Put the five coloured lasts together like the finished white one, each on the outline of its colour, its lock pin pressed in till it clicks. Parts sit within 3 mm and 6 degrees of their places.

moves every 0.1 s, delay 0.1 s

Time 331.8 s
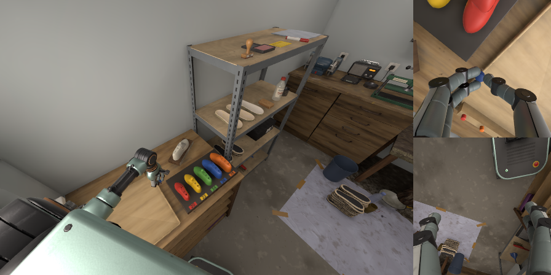C546 R577681236510600497414510549126t500425646i512574647m488574647e549610163 L435683351501600505478505403003t500510644i512489646m488491646e407617274

hold
hold
L499500500
hold
Lt500492497i500509497m500506498
L500499499
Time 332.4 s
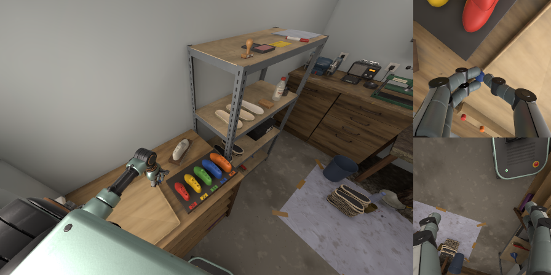C546 R577681236510600497414510549126t500425646i512574647m488574647e549610163 L435683351501600505478505403003t500510644i512489646m488491646e406616274

hold
hold
B507497496
B520492490
B534486483
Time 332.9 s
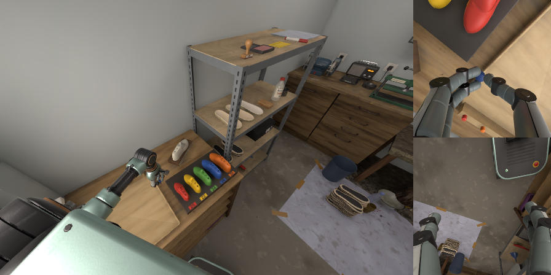C546 R578680237510599498414510549126t500425646i512574647m488574647e551610165 L436683352502600505478506403003t500511645i512490646m488491646e408617276

B541483480
B537485481
B525490487
hold
hold
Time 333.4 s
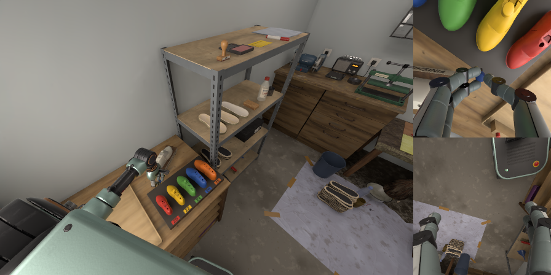C546 R575681234509600496413509549126t500425646i512574647m488574647e546609158 L433683349500600504478504403003t500511645i512490646m488491646e402616270

hold
hold
hold
hold
hold
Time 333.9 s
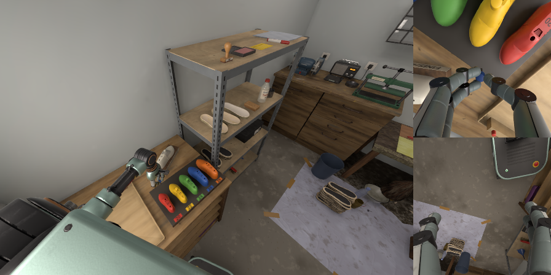C546 R577681237510599498414510549126t500425646i512574647m488574647e550610164 L435683351501600505478505403003t500511645i512490646m488491646e407617275

hold
hold
hold
L506492503
L514485510500501500500
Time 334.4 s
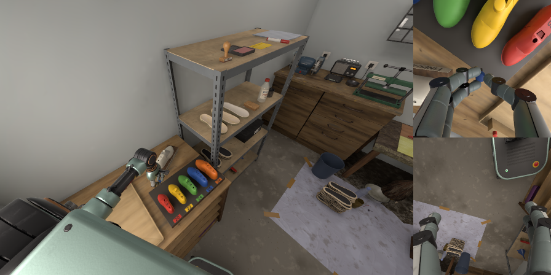C546 R577681237510599497414510549126t500425646i512574647m488574647e550610163 L436682352501600505478505403003t500511645i512490646m488491646e408617275

L525485518500507500500
L534488524501513500500
L544491528501517500500t500491496i500507497m500507497
L551492527501520500500
L557493520501521500500
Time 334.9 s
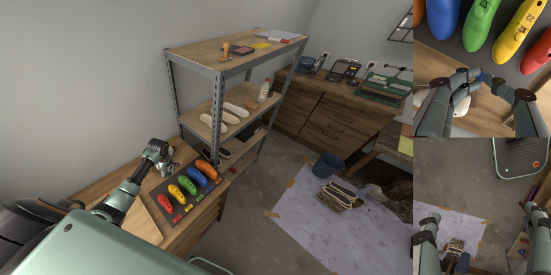C546 R577681236510599497414510549126t500425646i512574647m488574647e549610163 L452677362503600505459506409003t500511645i512490646m488491646e421621282

L557493512501520500500
L555494506502519499500
L547495501502517499500
L536499498501512500500
L526503498500508500500
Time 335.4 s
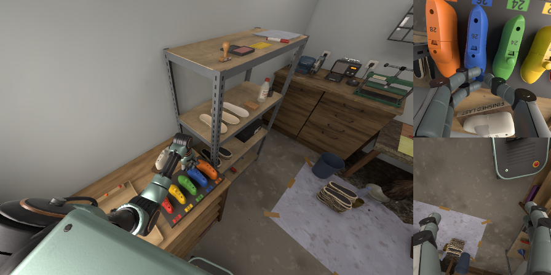C546 R576681236509600497414510549126t500425646i512574647m488574647e549610163 L479674367505600506431508428003t500511645i512490646m488492646e447622289

L514503499
L505501500
L500499500501500499500
L499499499
hold
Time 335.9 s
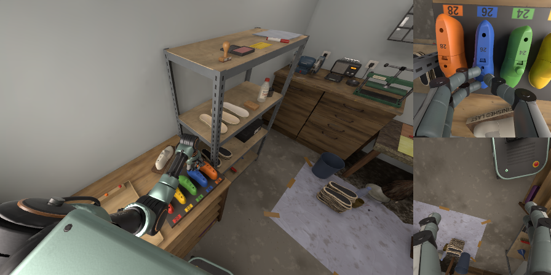C546 R576681236510600497414510549126t500425646i512574647m488574647e549610162 L485675367506600506427509432003t500511645i512490646m488492646e454622289

hold
hold
hold
L500502500500500501500
L500504500
L500504500
